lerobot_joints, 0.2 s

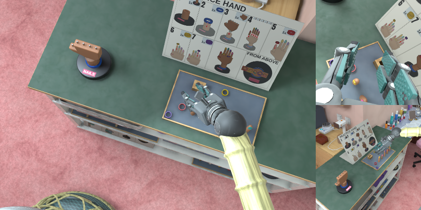R joints 124 60 61 110 121 43 -24, 760 -198 158, 34 61 -72, 88 -47 1, 44. Torso joints 510. Camera 387 -281 1343, 23 14 -96, 51 -86 0
{"j1.pos": 123.8, "j2.pos": 59.7, "j3.pos": 60.9, "j4.pos": 110.1, "j5.pos": 121.3, "j6.pos": 43.3, "j7.pos": -23.9, "grip.pos": 39, "t1.pos": 509.7}

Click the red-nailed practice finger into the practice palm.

{"j1.pos": 120.0, "j2.pos": 63.0, "j3.pos": 64.0, "j4.pos": 105.4, "j5.pos": 128.0, "j6.pos": 50.2, "j7.pos": -38.8, "grip.pos": 37, "t1.pos": 509.8}
